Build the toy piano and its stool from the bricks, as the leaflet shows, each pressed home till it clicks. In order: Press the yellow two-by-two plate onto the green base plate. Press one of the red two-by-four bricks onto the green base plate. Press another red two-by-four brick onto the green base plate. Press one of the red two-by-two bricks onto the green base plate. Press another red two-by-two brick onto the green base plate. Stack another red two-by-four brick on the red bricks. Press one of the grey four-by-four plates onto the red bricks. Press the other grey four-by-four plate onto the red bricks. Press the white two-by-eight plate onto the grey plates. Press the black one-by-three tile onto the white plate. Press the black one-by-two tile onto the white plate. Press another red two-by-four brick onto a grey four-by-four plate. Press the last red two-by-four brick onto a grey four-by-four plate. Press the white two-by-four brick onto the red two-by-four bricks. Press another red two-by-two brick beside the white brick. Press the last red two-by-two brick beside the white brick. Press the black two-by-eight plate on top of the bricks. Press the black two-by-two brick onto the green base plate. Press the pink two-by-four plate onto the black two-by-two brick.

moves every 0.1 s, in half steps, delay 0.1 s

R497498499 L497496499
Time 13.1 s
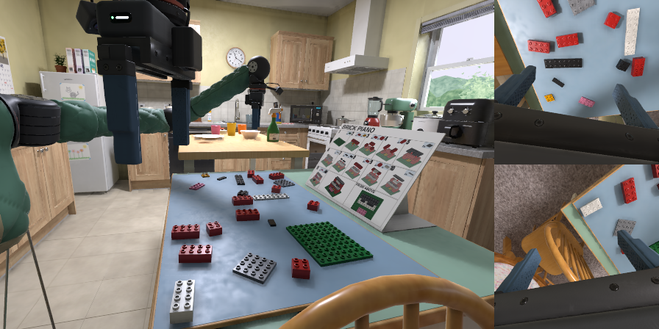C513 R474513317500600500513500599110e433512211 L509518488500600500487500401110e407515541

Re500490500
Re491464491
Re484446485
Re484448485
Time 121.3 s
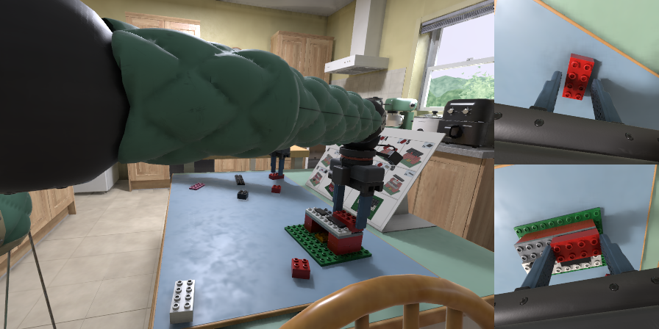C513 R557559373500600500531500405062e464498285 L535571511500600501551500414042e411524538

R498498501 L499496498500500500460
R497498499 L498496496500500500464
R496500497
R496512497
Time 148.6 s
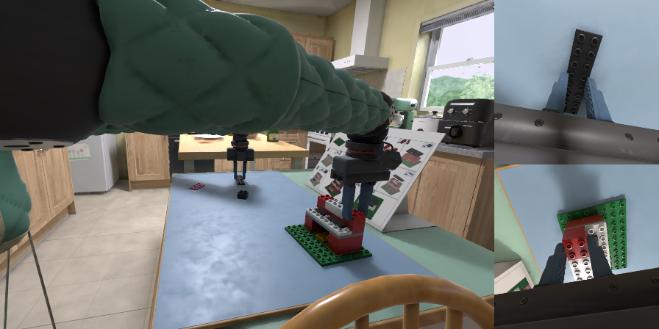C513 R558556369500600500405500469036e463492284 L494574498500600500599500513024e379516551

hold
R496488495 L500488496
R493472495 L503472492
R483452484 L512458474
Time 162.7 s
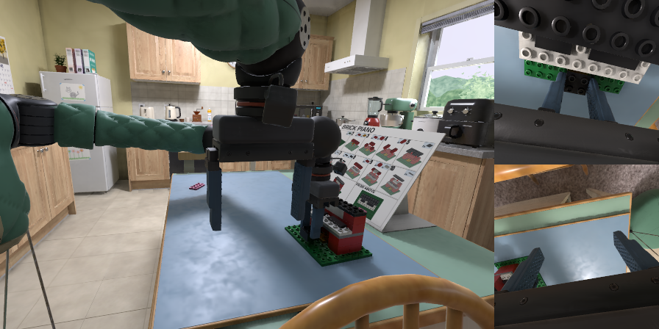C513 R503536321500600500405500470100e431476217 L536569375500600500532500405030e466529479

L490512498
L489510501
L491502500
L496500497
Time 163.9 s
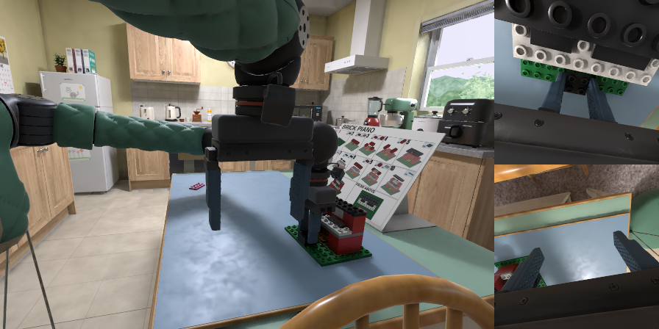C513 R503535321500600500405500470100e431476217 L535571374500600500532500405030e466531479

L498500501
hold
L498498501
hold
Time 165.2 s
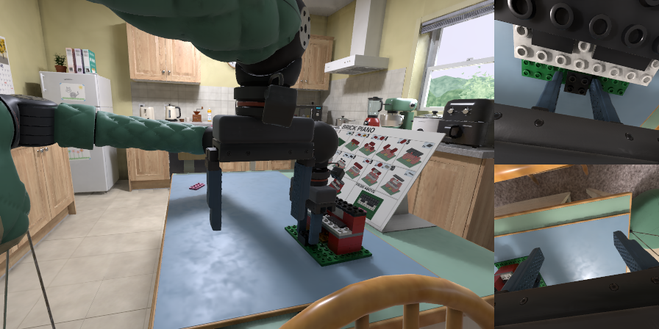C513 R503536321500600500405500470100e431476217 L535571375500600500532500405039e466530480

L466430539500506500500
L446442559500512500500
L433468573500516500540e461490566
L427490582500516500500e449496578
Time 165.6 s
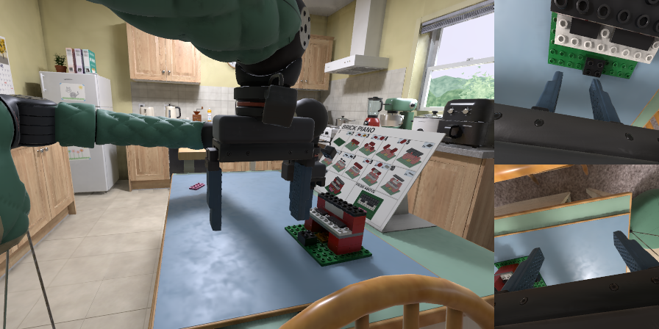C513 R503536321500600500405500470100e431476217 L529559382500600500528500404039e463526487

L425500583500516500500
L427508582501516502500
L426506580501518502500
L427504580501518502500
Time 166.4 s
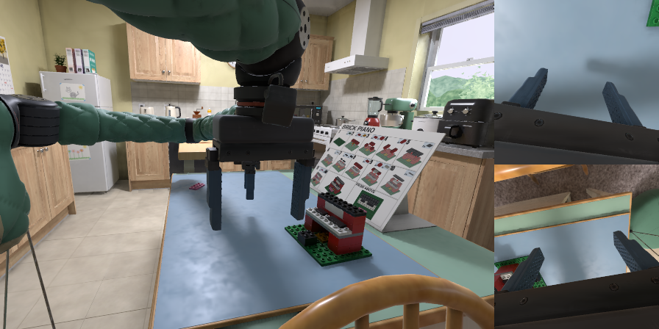C513 R503536321500600500405500470100e431476217 L500560416500600500504500400079e434525522

L426504580500516500500
L425504583501518502500
L425504583501518502500
L429502579500516500500
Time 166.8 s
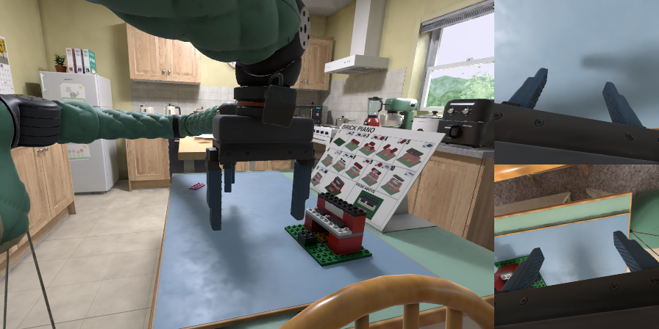C513 R503536321500600500405500470100e431476217 L485562434500600500492500400079e414521537

L427502580500516500500
L427504580500516500500
L427504580501516502500
L427504580501516502500
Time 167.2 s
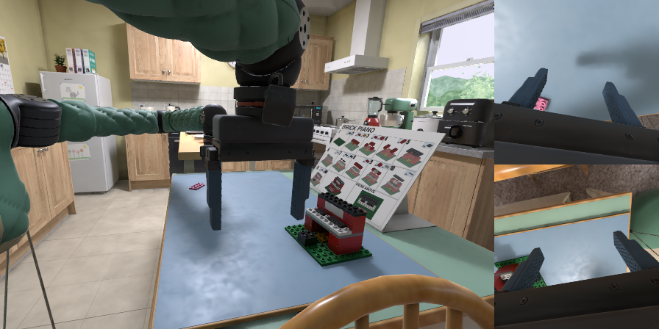C513 R503536321500600500405500470100e431476217 L471563451501600500480500402079e390517548

L430508576500516500500
L439514567500516500500
L454518551500514500500
L470522530501510502500
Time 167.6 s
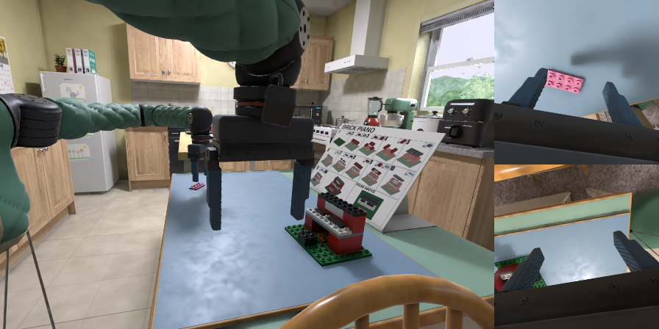C513 R503535321500600500405500470100e431476216 L457565467500600500469500405079e366510554

L485518514
L494510505
L496502502
hold
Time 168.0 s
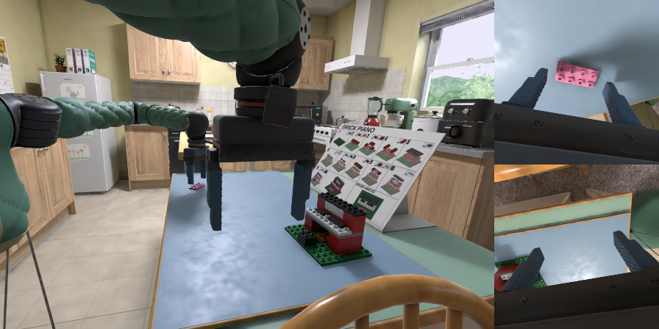C513 R503536321500600500405500470100e431476217 L454569471500600500465500406079e359508555

hold
hold
hold
L498496496
hold
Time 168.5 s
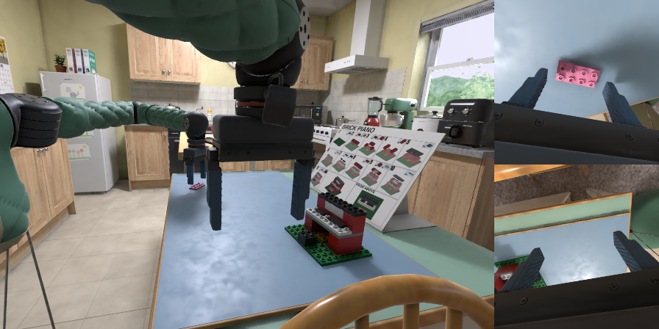C513 R503536321500600500405500470100e431476217 L453570472500600500465500406079e359508555

L498496496
hold
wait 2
L497510499
L497522499
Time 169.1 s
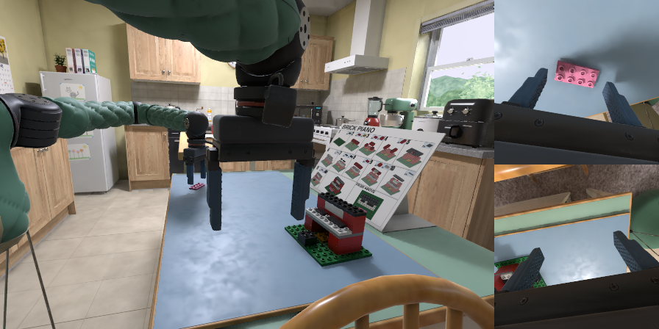C513 R503536321500600500405500470100e431476217 L453570471500600500465500406079e359508555

L497526499500502500500
L499522498
L499512498
hold
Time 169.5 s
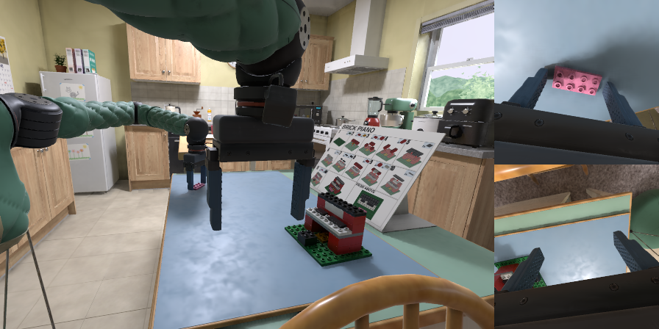C513 R503536321500600500405500470100e431476217 L453575471499600500464500407079e359508555

hold
L497496499501500497460
L497496499501500497460
L497496499500500500460
L499496498500500500460
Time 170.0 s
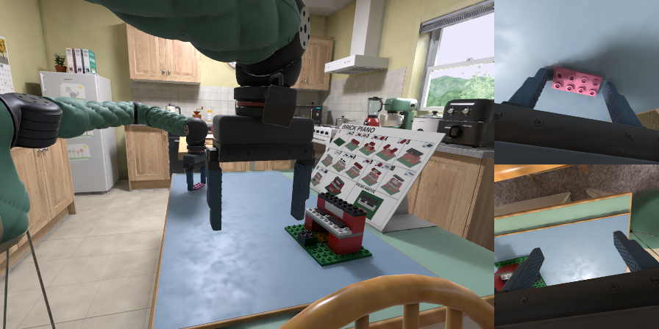C513 R503536321500600500405500470100e431476217 L453575471500600500464500407073e359508555

L499496498500500500490
L499496498500500500490
L499494498500500500490
L500480496
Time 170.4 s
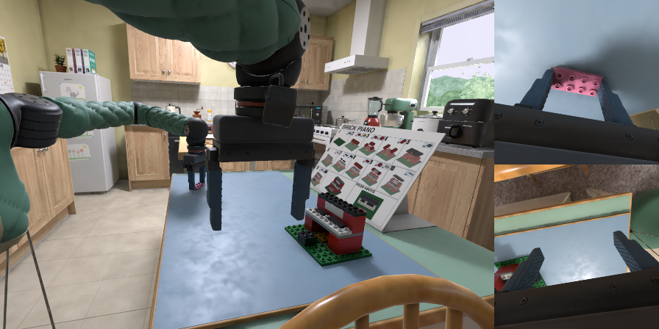C513 R503536321500600500405500470100e431476217 L453575471500600500464500407063e359508555

L505464491
L520448473500496500500
L541444451500492500500
L558456432500488500500
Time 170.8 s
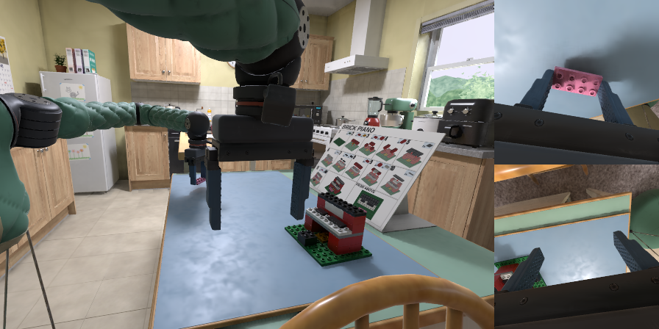C513 R503535321500600500405500470100e431476217 L456568468500600500466500406063e362509555

L566476421500486500500e632538474
L567488419500484500500e634536464
L567490419502484499500e631530459
L569494418500484500500e625530455
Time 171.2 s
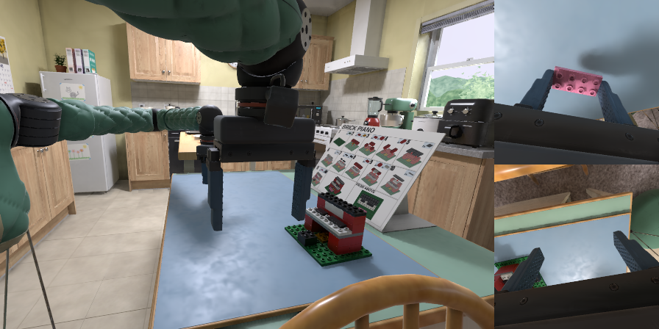C513 R503536321500600500405500470100e431476217 L470563452500600500476500403063e386516550

L570494415500484500500e627530445
L569494418499482498500e615524444
R497498499 L567494419501482497500e609526441
L570494419499484498500e605526436
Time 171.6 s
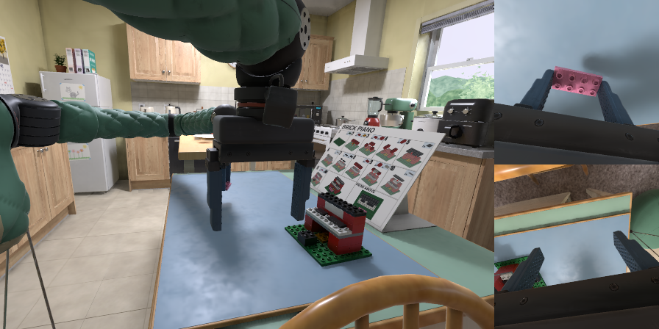C513 R503536321500600500405500470100e431476217 L485563435500600500488500401063e410521539

L567496419500484500500e604518430
L569494418500484500500e598520428
L567492419501484497500e591516427
L571494417499482498500e591514418
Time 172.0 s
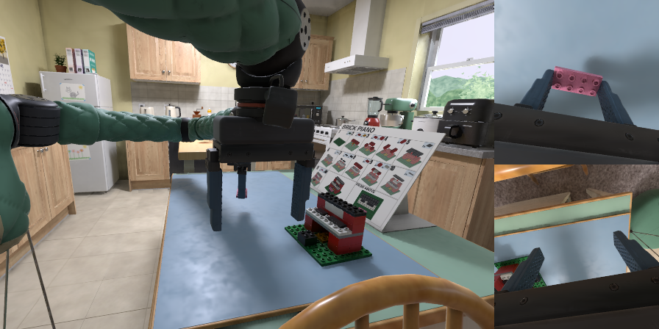C513 R503536321500600500405500470100e431476217 L499562418499600500499500400063e430524526

L568496420499484498500
L570492419499484498500
L567494419501484497500
L569494418502484499500
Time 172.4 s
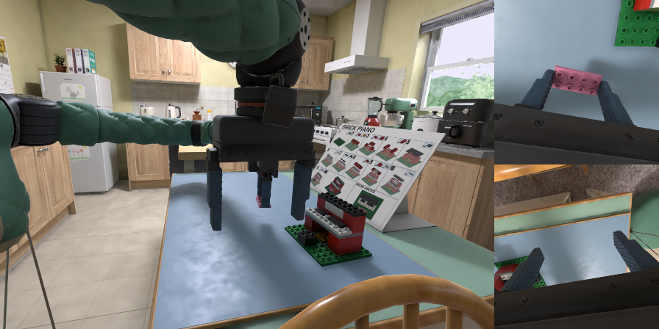C513 R503536321500600500405500470100e431476217 L513562402499600500511500401063e446526510

L569494418499484498500
L568496420499484498500e563500410
L564498422499482498500
L556504433501484497500
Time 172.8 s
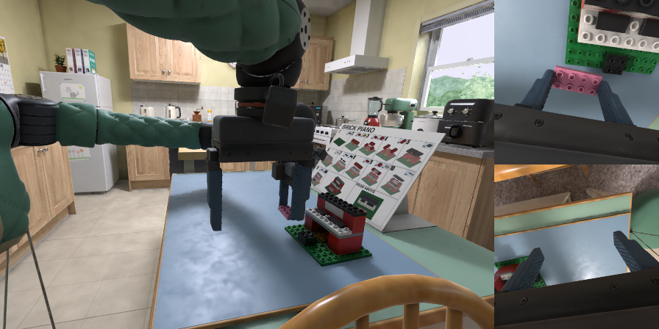C513 R503536321500600500405500470100e431476217 L528562385499600500523500403063e460527492

L545514445501486497500
L528518466499492498500
L513518485499496498500
L503510496
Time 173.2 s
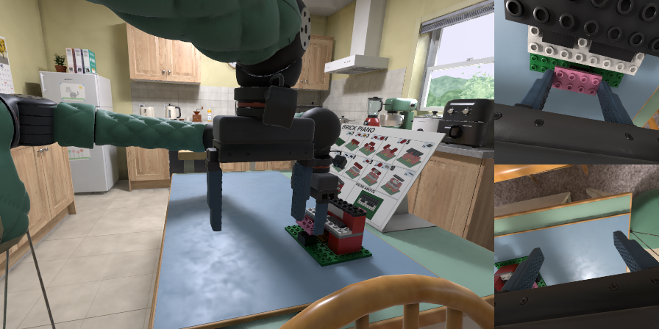C513 R503536321500600500405500470100e431476217 L536565375500600500531500405063e466528479

hold
L497496499500500500500
hold
hold
hold
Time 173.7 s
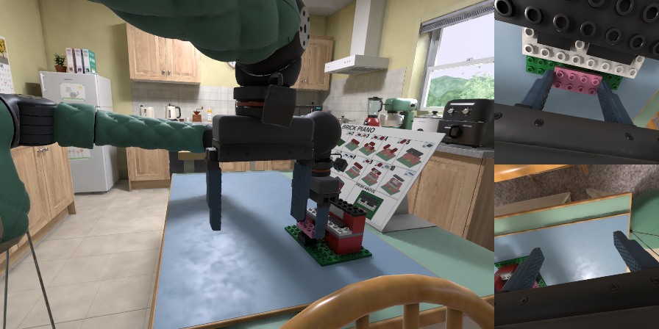C513 R503536321500600500405500470100e431476217 L536566374500600500532500405063e467528479

L498496501
L499496503
hold
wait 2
L495504498
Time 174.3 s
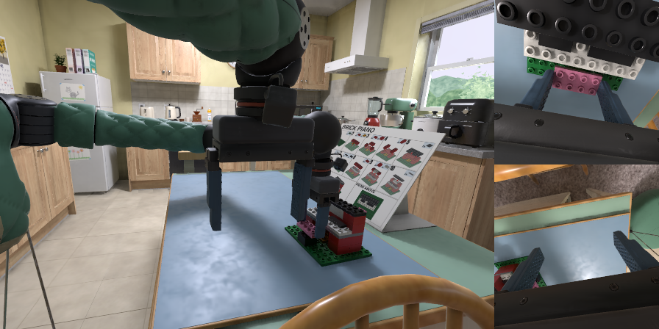C513 R503536321500600500405500470100e431476217 L536566375500600500532500405063e467528479

L489510496
L488508499
L491500500
L497498499
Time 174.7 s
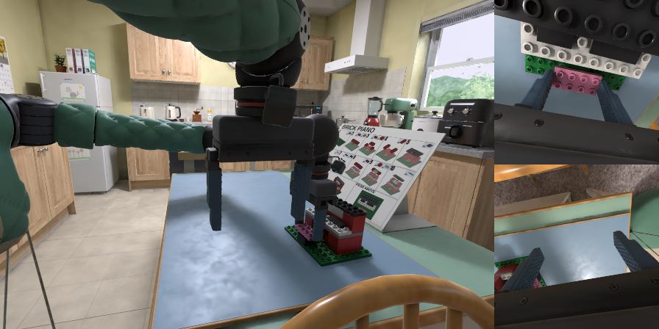C513 R503536321500600500405500470100e431476217 L535568375500600500531500405063e466529479

L500498496
L502498499
L499500503
L499508503
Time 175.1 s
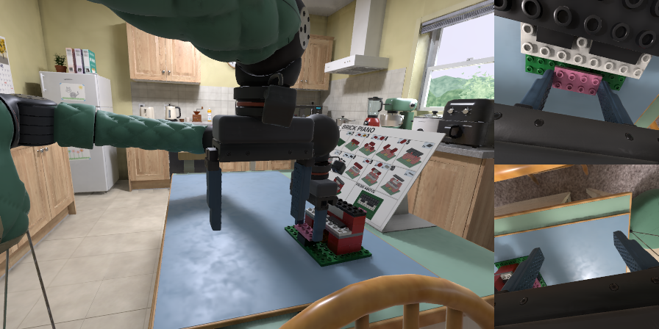C513 R503536321500600500405500470100e431476217 L535568374500600500531500405063e466529479

L498516501
L498518501
L498518501
L498506501
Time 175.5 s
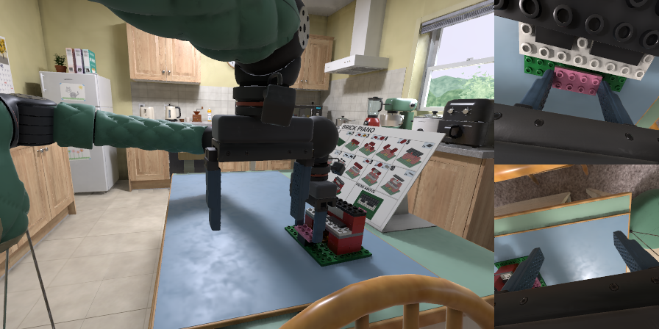C513 R503536321500600500405500470100e431476217 L535569374501600500532500405063e466530479

L498500501
L498498501
hold
hold
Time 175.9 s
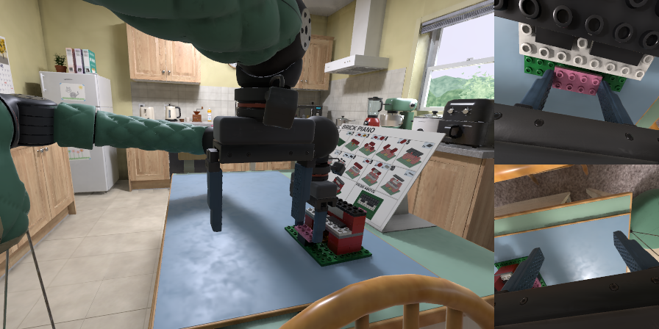C513 R503536321500600500405500470100e431476217 L535569374500600500531500405063e466530479

hold
L498498501500500500514
L498498501500500500509
hold
hold
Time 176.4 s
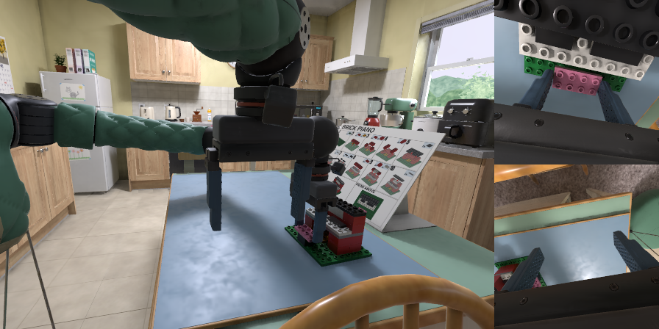C513 R503536321500600500405500470100e431476217 L535569374500600500531500405075e466530479

L496494500500500500528
L485484501e503494496
L471472505
L454454511
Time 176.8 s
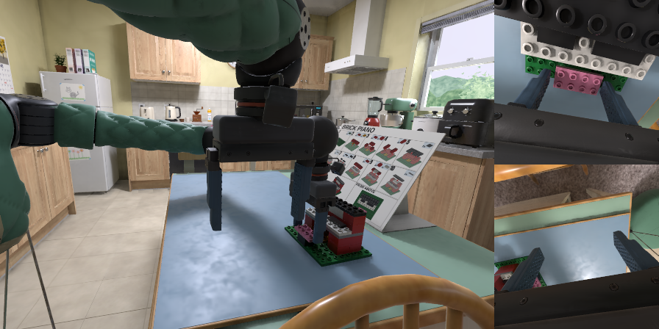C513 R503536321500600500405500470100e431476217 L534568375500600500531500405073e466530480

L438442514
L430432516
L430434516
L430434516e489470523
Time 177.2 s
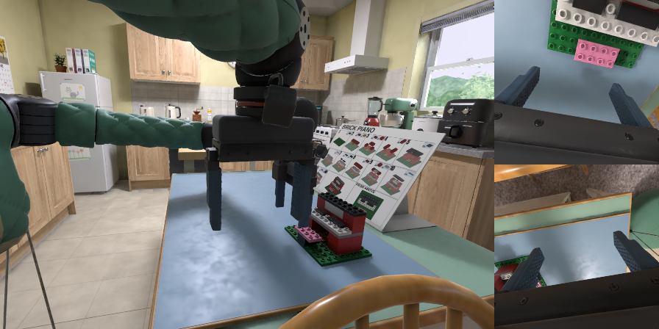C513 R503536321500600500405500470100e431476217 L524558378501600500531500405100e463526486

L430434516e484444532
L430432516e483440533
L430430516e485452525
Re507504510 L434438514e485450523
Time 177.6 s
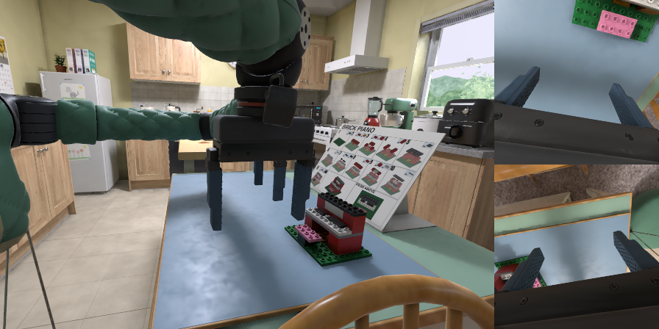C513 R503535321500600500405500470100e431475217 L510545381501600500531500405100e459516494

L445450511e486454518
L460458508e489464514
L471474505
hold
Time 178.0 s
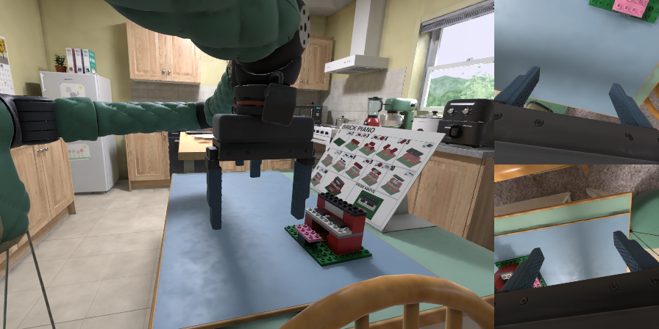C513 R503535321500600500405500470100e430475217 L499534384501600500531500405100e455506500

L493494499
hold
hold
hold
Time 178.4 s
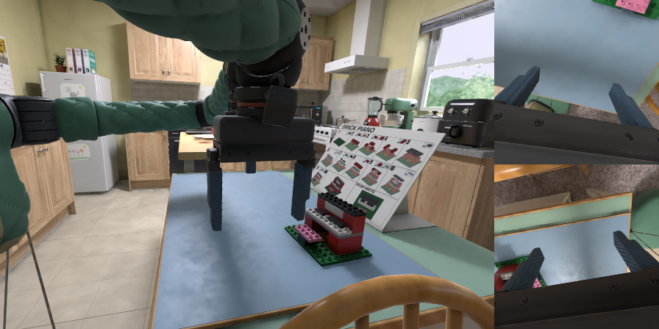C513 R503536321500600500405500470100e430475217 L497533385500600500532500405100e455505500

hold
L498496496
hold
hold
hold
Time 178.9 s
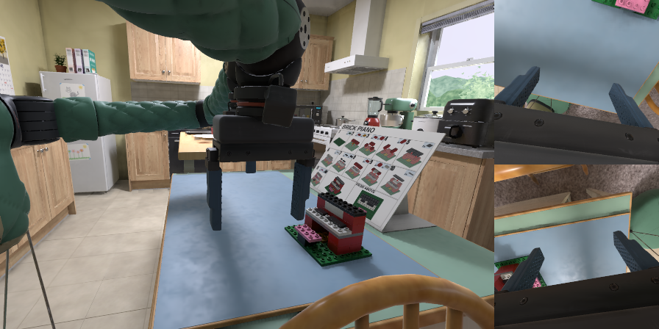C513 R503536321500600500405500470100e430475217 L497533385500600500532500405100e455505500

hold
hold
hold
hold
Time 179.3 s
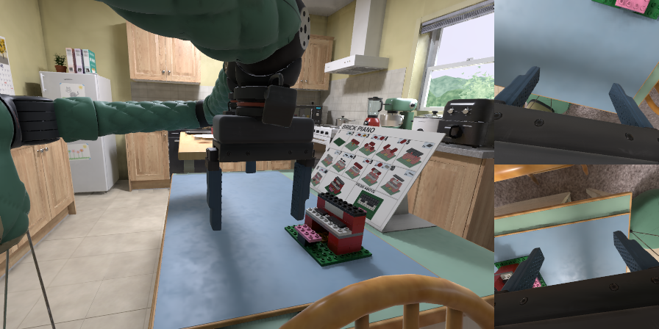C513 R503536321500600500405500470100e430475217 L497533385500600500532500405100e455505500

hold
hold
hold
hold
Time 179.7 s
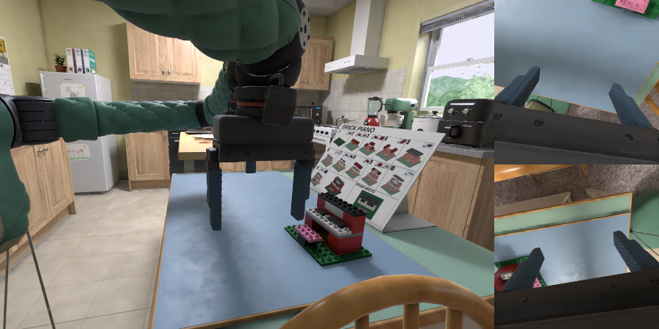C513 R503536321500600500405500470100e430475217 L497533385500600500532500405100e455505500

done
